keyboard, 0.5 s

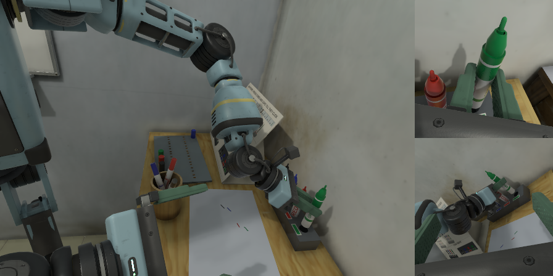R 30 259 196, 85 10 52, 34 65 -68, 110. L 303 381 384, 89 41 -20, -22 0 -98, 20. Base. Camera 503, 5 49 87, 99 -11 0

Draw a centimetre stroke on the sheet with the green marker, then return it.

L> a1 f4 x10
